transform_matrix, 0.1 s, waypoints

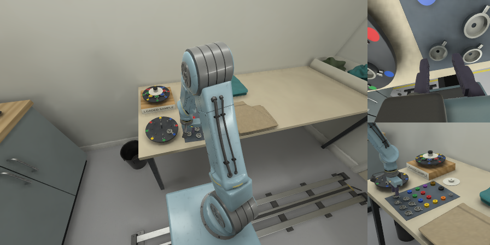R 470 47 40, 1 0 -100, -11 -99 0, 35. Camera 17 167 639, 65 -15 -74, -23 -97 0
matrix: 0.994 -0.108 0.006 0.470 -0.108 -0.994 0.001 0.047 0.006 -0.002 -1.000 0.040; gripper: 0.035

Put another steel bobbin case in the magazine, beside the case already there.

matrix: 0.994 -0.108 0.005 0.471 -0.108 -0.994 0.001 0.047 0.005 -0.002 -1.000 0.026
